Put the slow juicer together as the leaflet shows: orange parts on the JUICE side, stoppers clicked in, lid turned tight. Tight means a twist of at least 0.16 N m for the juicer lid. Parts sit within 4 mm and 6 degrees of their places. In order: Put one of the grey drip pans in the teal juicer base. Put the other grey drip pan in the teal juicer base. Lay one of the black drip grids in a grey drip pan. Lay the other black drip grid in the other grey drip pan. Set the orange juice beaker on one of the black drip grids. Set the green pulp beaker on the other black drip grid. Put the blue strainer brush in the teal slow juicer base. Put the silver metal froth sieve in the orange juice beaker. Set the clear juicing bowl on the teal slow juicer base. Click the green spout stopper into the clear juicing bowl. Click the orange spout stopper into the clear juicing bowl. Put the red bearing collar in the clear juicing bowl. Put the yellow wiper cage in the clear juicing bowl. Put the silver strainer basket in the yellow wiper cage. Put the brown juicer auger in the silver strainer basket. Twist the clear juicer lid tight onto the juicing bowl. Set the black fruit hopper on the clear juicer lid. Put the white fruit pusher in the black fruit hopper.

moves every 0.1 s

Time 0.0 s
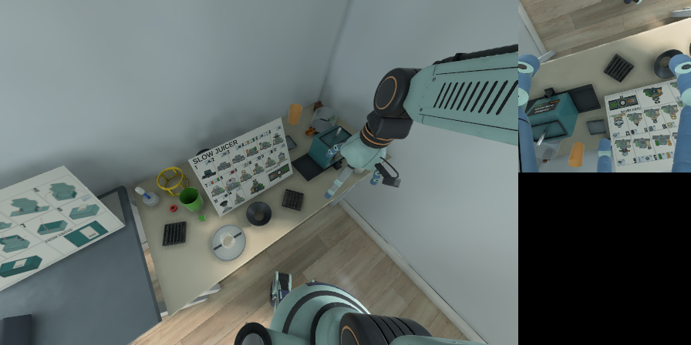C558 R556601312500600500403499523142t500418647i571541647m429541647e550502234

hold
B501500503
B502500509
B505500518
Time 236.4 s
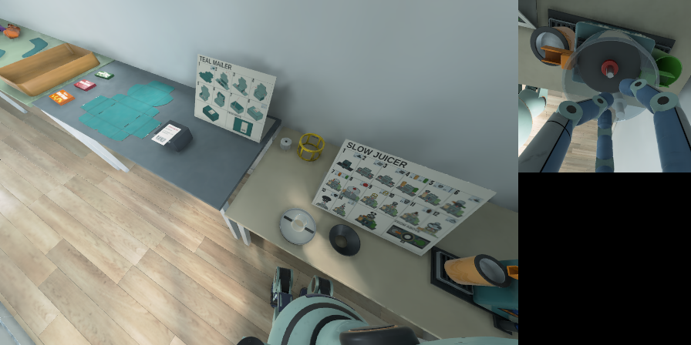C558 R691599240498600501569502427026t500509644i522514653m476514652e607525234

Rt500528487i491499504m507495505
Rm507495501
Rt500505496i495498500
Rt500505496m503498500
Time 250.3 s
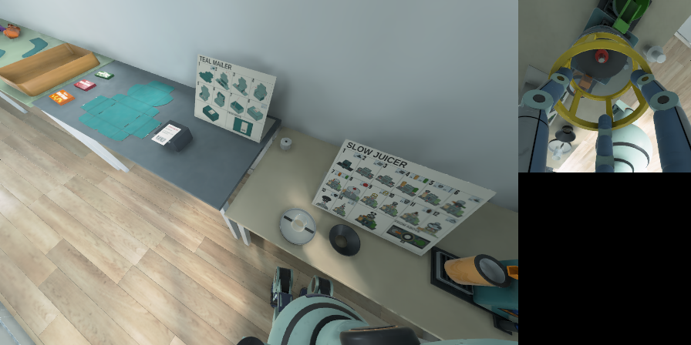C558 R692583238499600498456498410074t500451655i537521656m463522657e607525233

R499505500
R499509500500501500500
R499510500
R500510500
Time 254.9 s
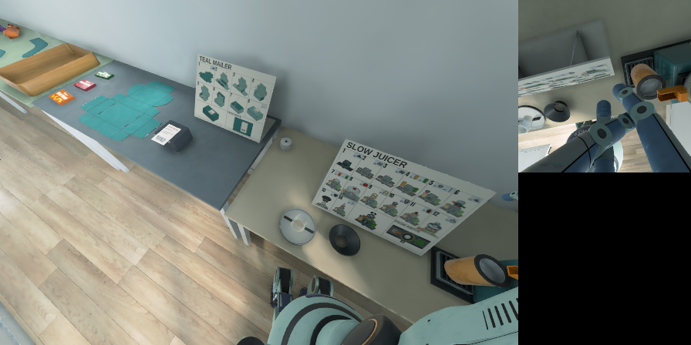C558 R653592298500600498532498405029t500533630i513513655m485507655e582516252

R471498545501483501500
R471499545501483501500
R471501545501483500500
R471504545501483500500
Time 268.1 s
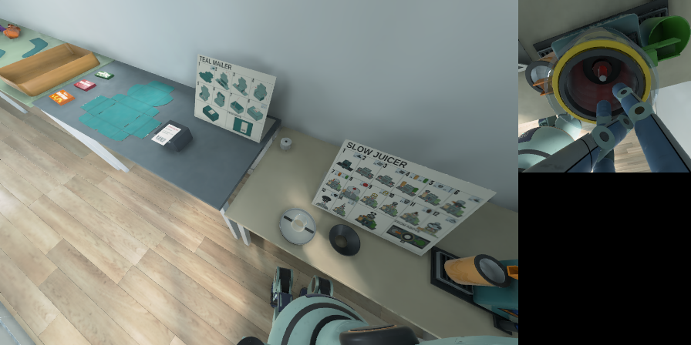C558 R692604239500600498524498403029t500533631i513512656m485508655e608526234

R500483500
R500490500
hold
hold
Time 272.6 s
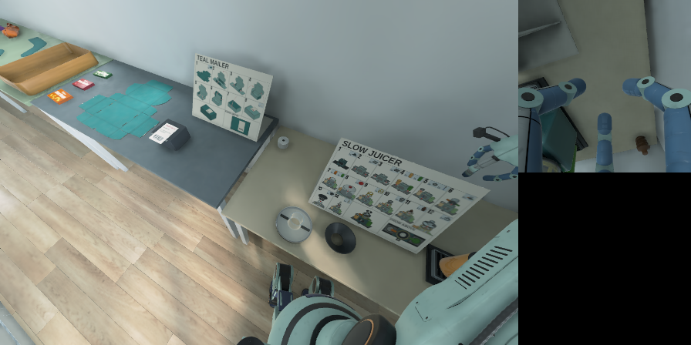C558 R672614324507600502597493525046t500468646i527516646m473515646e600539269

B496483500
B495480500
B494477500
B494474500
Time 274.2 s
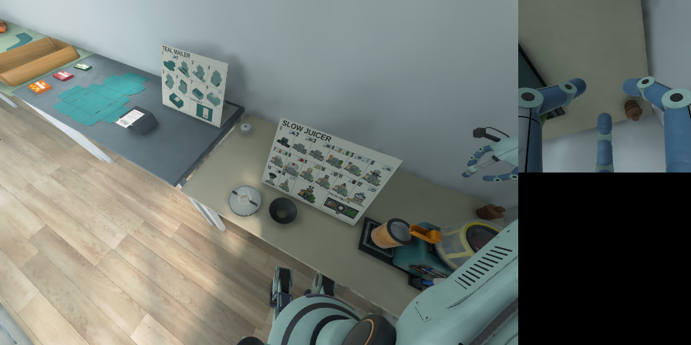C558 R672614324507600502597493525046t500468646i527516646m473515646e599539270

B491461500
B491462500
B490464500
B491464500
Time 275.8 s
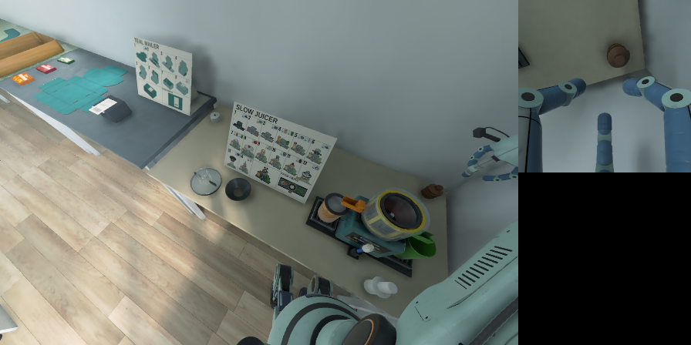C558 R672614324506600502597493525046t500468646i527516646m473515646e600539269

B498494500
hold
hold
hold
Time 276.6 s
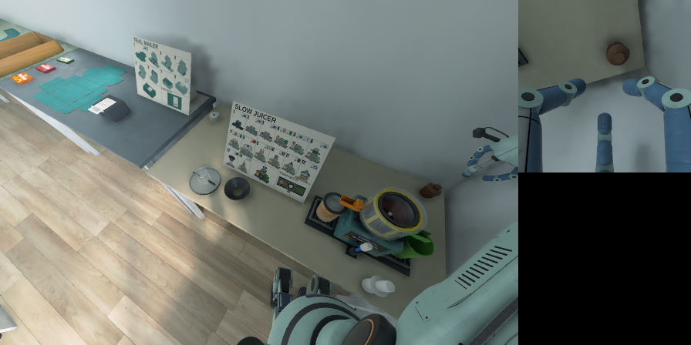C558 R672614324507600502597493525046t500468646i527516646m473515646e601539269

R504513503
R506523505
R508530508
R510537509
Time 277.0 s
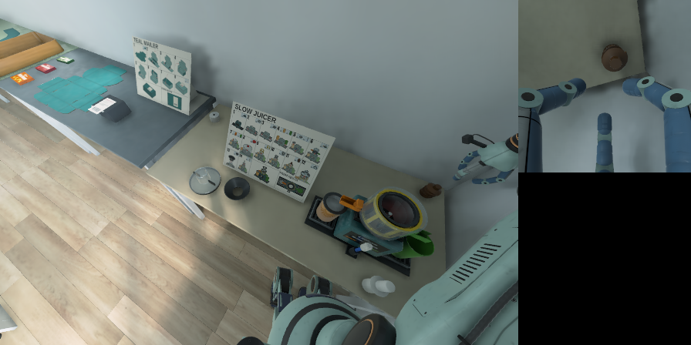C558 R675625326506600502597493525046t500468646i527516646m473515646e604545272

R512541510
R511539510
R509534508
R507525506
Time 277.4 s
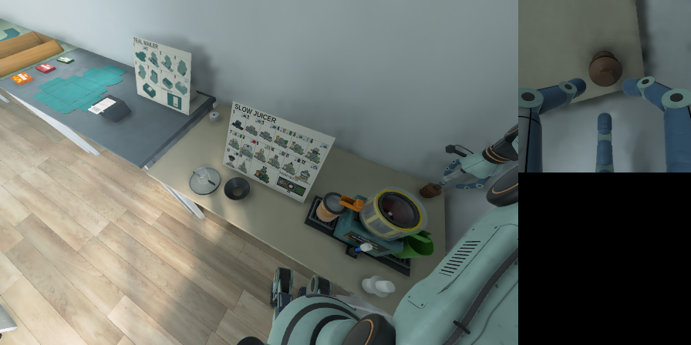C558 R680641330506600502597494525046t500468646i527516646m473515646e610558276

R505517504
R502508502
hold
hold
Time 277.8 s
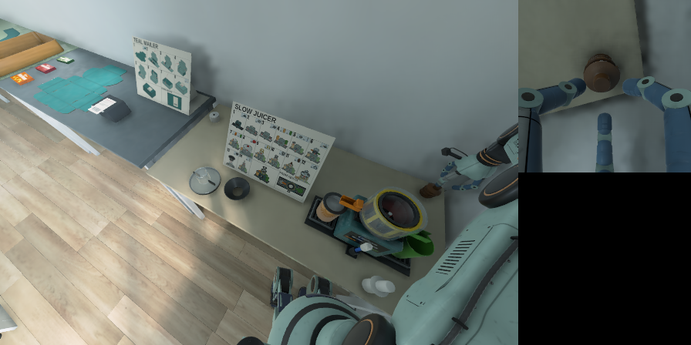C558 R680644331506600502597493525046t500468646i527516646m473515646e611562277

hold
hold
R500506500499500500500
R499512499
R499516500
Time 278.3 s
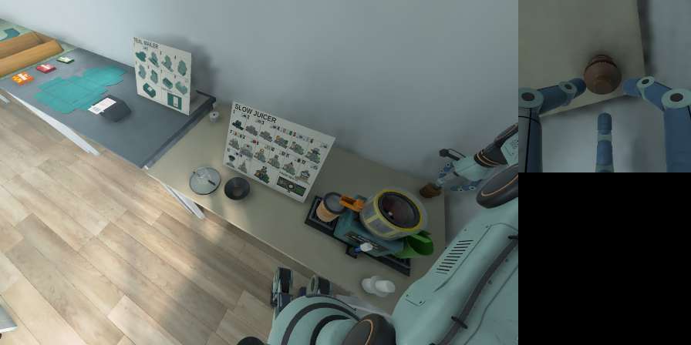C558 R680647331507600501597493525046t500468646i527516646m473515646e611563277

R499517500
R499516500
R500513499
hold
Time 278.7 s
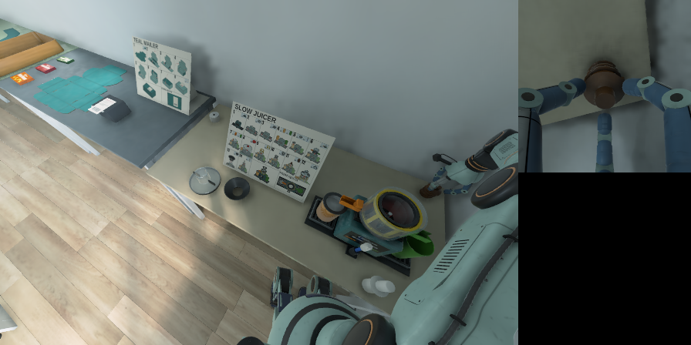C558 R680653331506600501597493525046t500468646i527516646m473515646e612566278

R500502500
hold
hold
Rt500505500i495497500m505497500
Rt500511500i490494500m510494500
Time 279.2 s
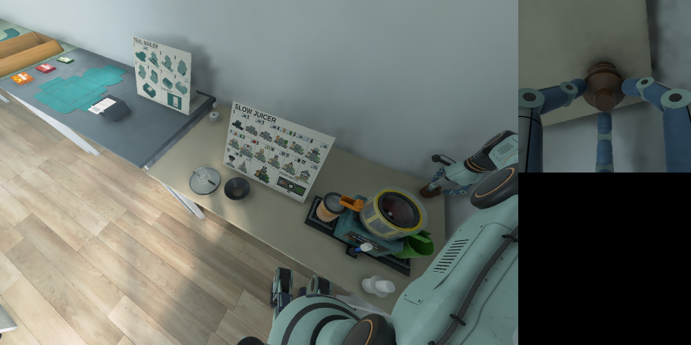C558 R680654331507600501597493525041t500471646i524514647m476514647e612566278

Rt500511500i490494500m510494500
Rt500511500i490494500m510494500
Rt500511500i490494500m510494500
Rt500500499i498499499m503499499
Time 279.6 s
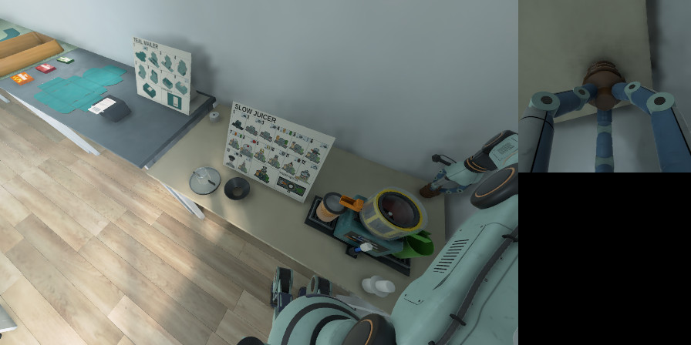C558 R680654331507600501597493525019t500483647i515509648m484509648e612566278

Rt500504496i492495494m509495494
Rt500510493i485491489m516491489
R500499500t500513494i482491489m517490489
R499493499i483492490
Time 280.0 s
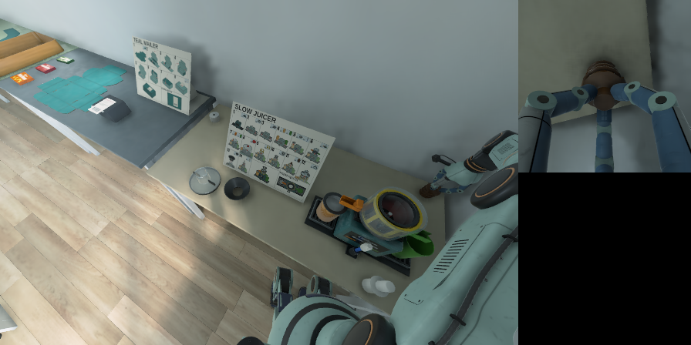C558 R680654331506600501597493525018t500482645i515508646m485508646e612566278

R496485498500499499500
R487477494500498499500t500512494i482491490m517491490
R477472490500498500500m517491489
R471467487500497501500
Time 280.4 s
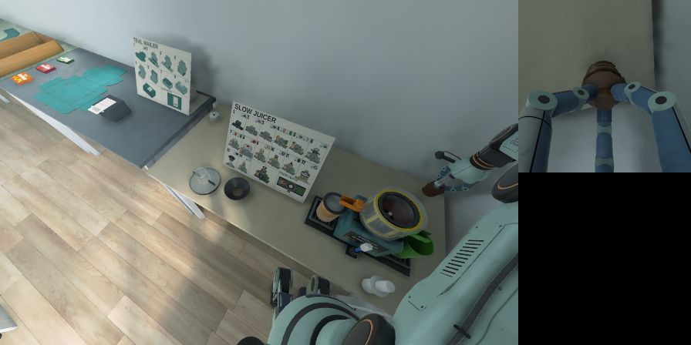C558 R673643328507600502596492527018t500483645i515508646m486508646e607554276

R468465486500496501500
R466463485499496500500
R466463484499497500500
R466463485500497501500
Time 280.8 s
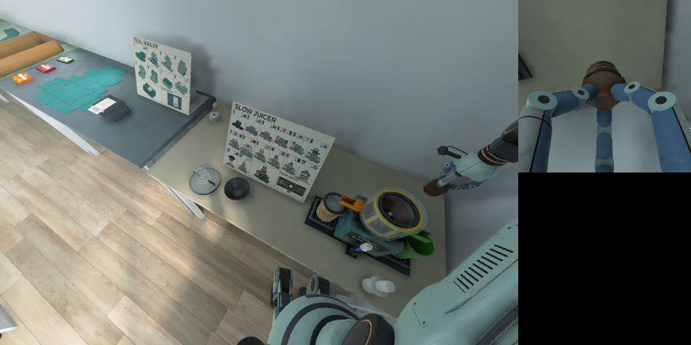C558 R658628321508600502594492533018t500483645i515508646m486508646e595534269

R466464485500496501500
R466464485499496501500
R466463484499497501500
R467463485499497501500
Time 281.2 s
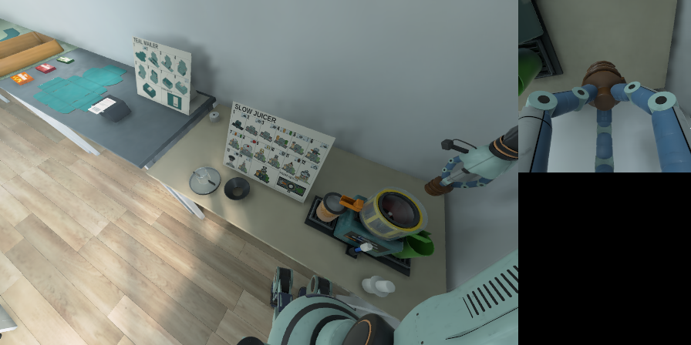C558 R643612314507600503592492538018t500483645i515508646m486508646e581519260

R466463485499496501500
R466464485499496501500
R466463485499496501500
R467463485500497500500
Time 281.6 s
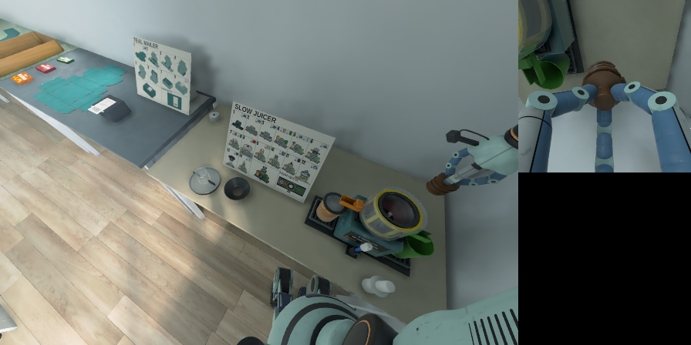C558 R628596307507600503590492543018t500483645i515508646m486508646e567509249

R466464485500497500500
R464467484499496501500
R462472483499496501500
R458482481499495501500
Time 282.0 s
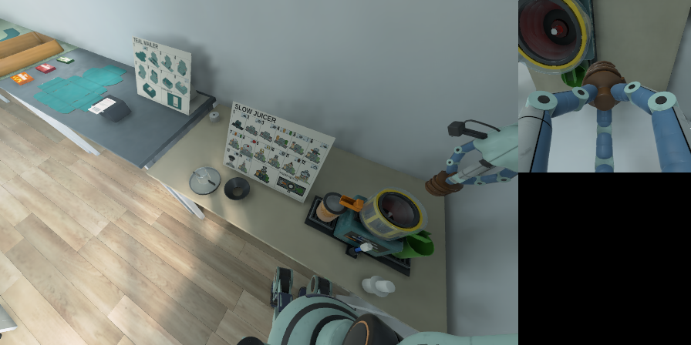C558 R611584300507600503587492548018t500483645i515508646m486508646e553503236

R455491480500495501500
R458499481500496501500
R463504483499496501500
R474509489499497501500
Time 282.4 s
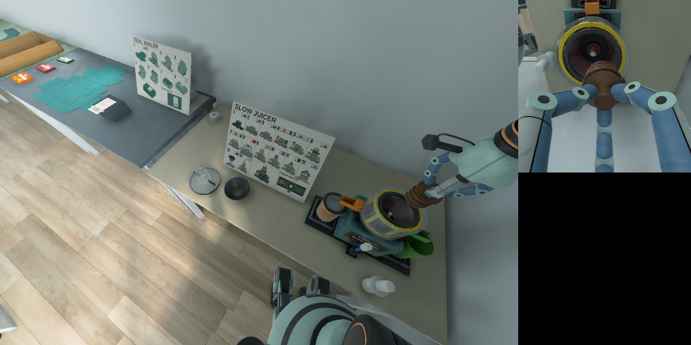C558 R594584292507600503584493554018t500483645i515508646m486508646e543501222

R485510494500498501500
R494507497
R498502499500500500500
hold
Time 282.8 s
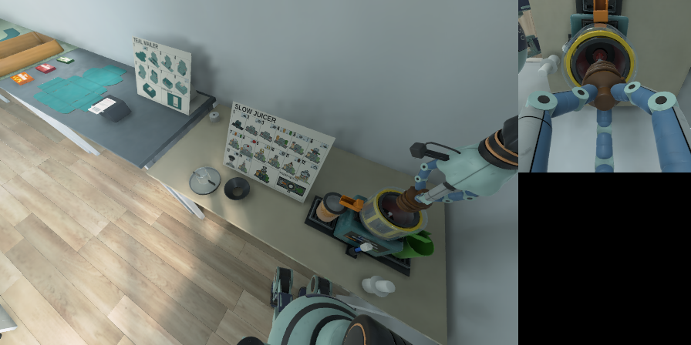C558 R591587291506600504583493555018t500483645i515508646m486508646e542501219

hold
R501505499500500501500
R501511499
R500512499500500501500
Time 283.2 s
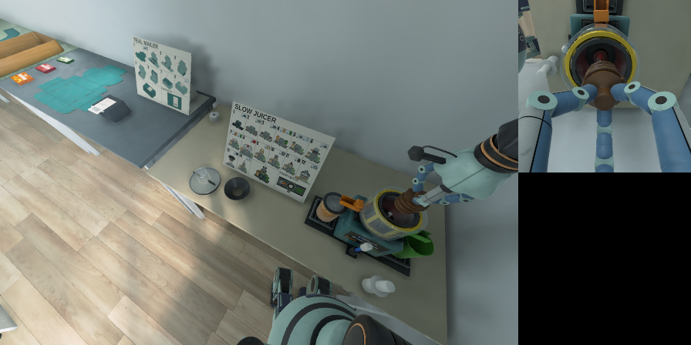C558 R592590291505600504583494555018t500483645i515508646m486508646e542501220

R500511499
R500514500
R500518500
R500521500
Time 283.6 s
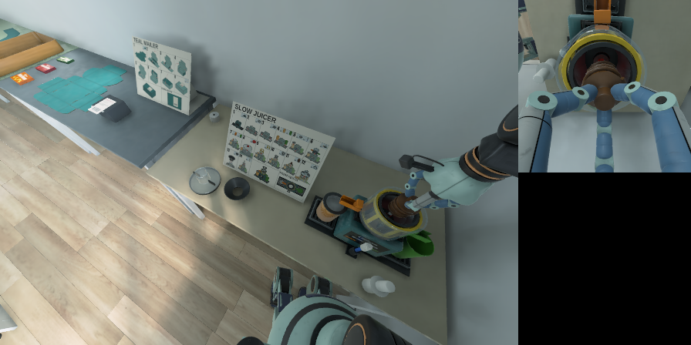C558 R592597290505600503584494555018t500483645i515508646m486508646e543501222

R500524500
R499524499
R499522499
R500517500
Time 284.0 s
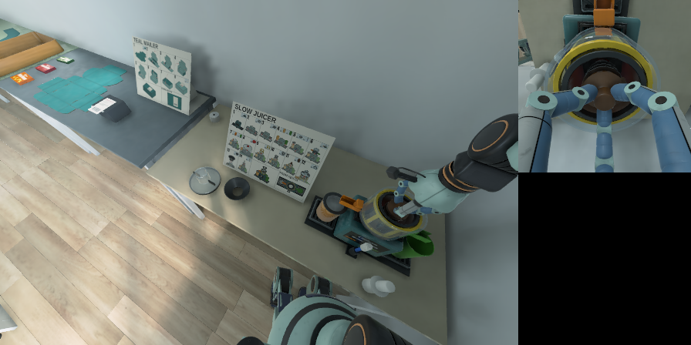C558 R592607290505600503584494555018t500483645i515508646m486508646e546502226

R500512500
R500505500
hold
hold
R500500500t500510495i486493492m513493493
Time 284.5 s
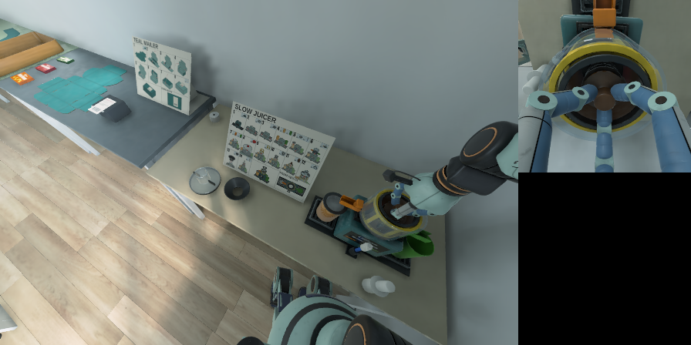C558 R592609290505600504584494555018t500483645i515508646m486508646e547502228

Rt500503499i495498498m504498498
Rt500499500i501501500m499501500
Rt500497500i503501500m497501500
Rt500496500i503502500m497502500
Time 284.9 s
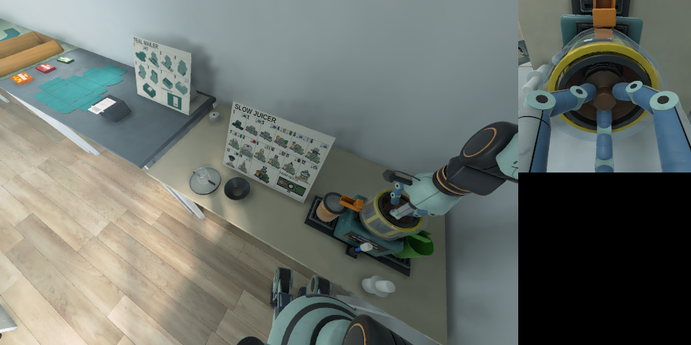C558 R592610290505600504584494555023t500480645i517509646m483509646e547502228

hold
Rt500499500
Rt500499500i502501500m498501500
Rt500498500i502501500m498501500
R500496500t500498501
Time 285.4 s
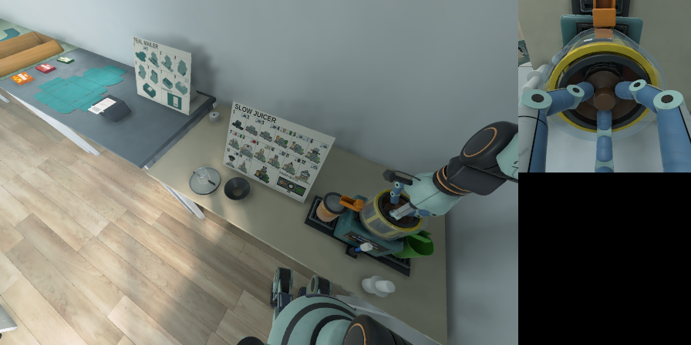C558 R592609290505600504584494555029t500477646i520511646m480511646e547502228

R500490500i502501501m499501501
R500485500t500499501
R500482500
R500484500
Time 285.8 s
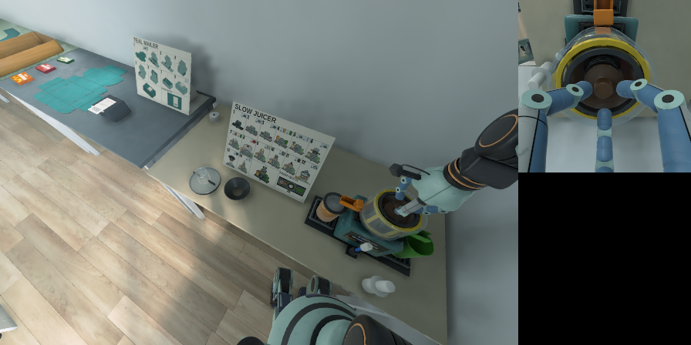C558 R592603290505600504584494555032t500476647i521512647m479512647e545502225

R500488500
R500494500
hold
R500500500
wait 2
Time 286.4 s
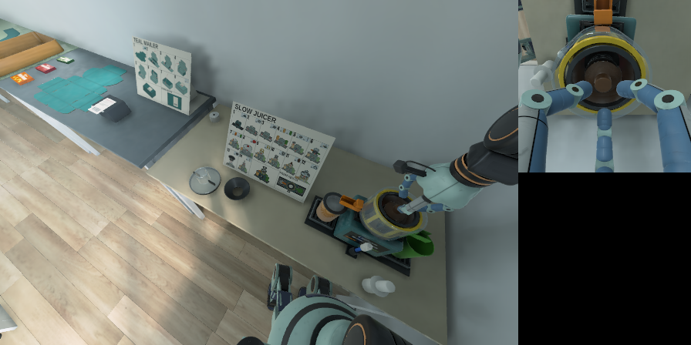C558 R592600290505600504584494555032t500476647i521512647m479512647e544501224

B497505500
B492512499
B487519499
B482525499
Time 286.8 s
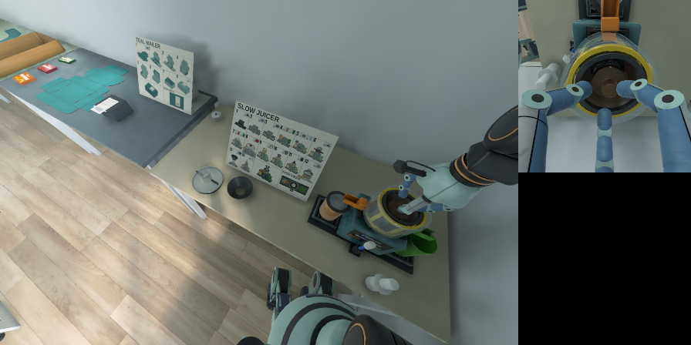C558 R592600290505600503584494555032t500476647i521512647m479512647e544501224

B480530499
B479531498
B479530498
B482527498
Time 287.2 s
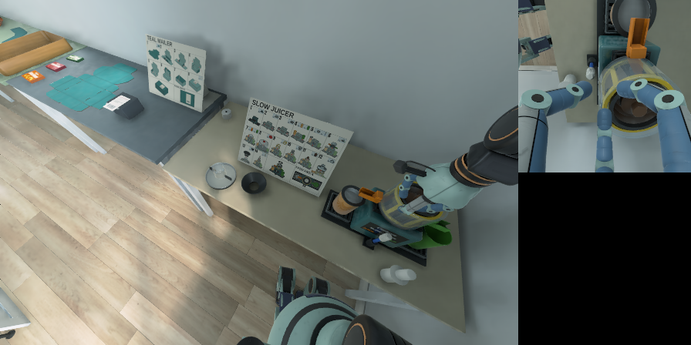C558 R592600290505600504584494555032t500476647i521512647m479512647e545501224

B486521499
B490514499
B495506500
hold
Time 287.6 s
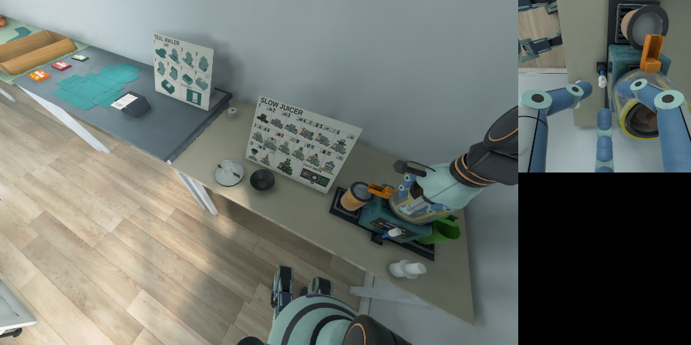C558 R592600290505600504584494555032t500476647i521512647m479512647e545501224

hold
hold
hold
hold
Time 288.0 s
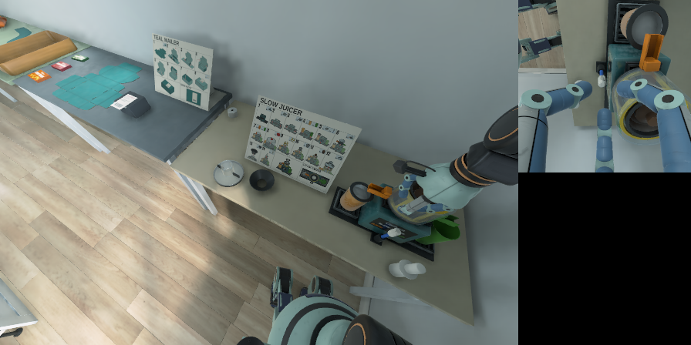C558 R592600290505600504584494555032t500476647i521512647m479512647e544501224

hold
hold
R493502503500498500500t500491500i508505500m492505500
R485505508500496500500t500479500i518511500m482511500
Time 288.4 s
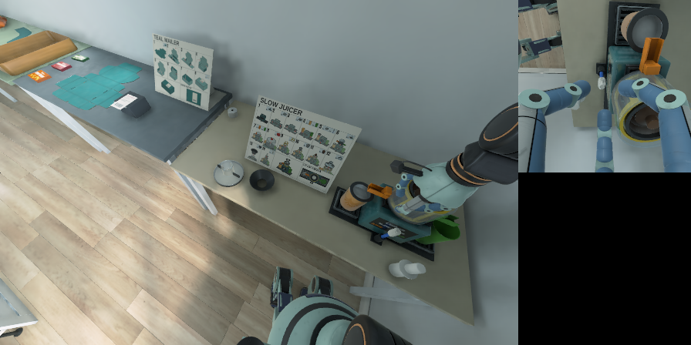C558 R590601291505600504582494556042t500470647i525514647m476514647e544501224

R475508513499493500500
R467511517499490500500
R460513520500488500500
R456514522500487501500
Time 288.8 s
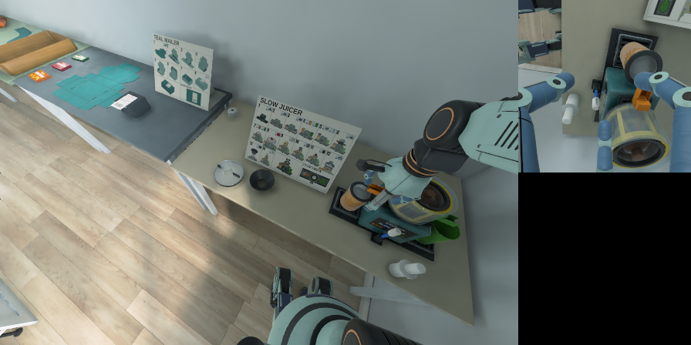C558 R575606299505600503573494568074t500455647i539523647m462523647e547502225

R454515523499487501500
R455515523499487501500
R455515523500487501500
R454515523500486501500
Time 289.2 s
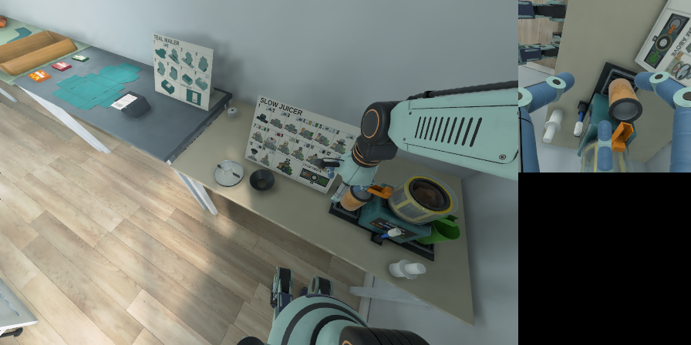C558 R555612309505600502558496581074t500455647i539523647m461523647e550503234

R455515523500486502500
R456514523500487502500
R455515523500487501500
R454515523500487501500
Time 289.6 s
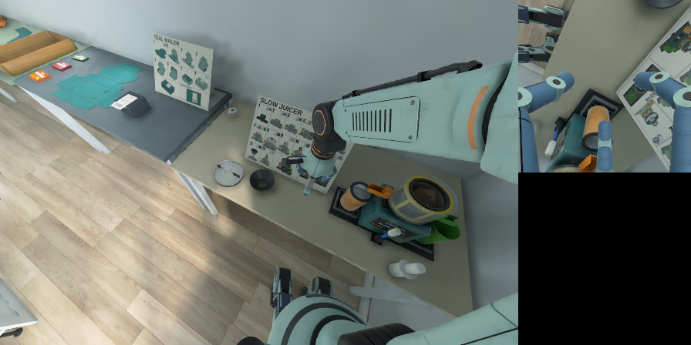C558 R535619319504600502540497591074t500455647i539523647m461523647e548506247

R455515523499487501500
R455515523499487501500
R455515523500487502500
R455515523500487502500
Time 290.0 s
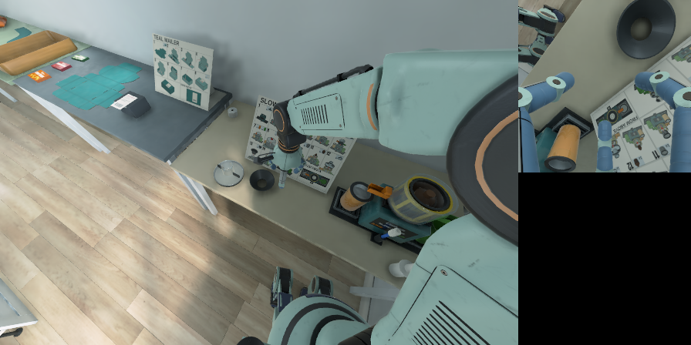C558 R515625329503600501522499598074t500455647i539523647m461523647e540512261

R455516523500486501500
R455515523500486501500
R455515523500487501500
R455516523500487501500
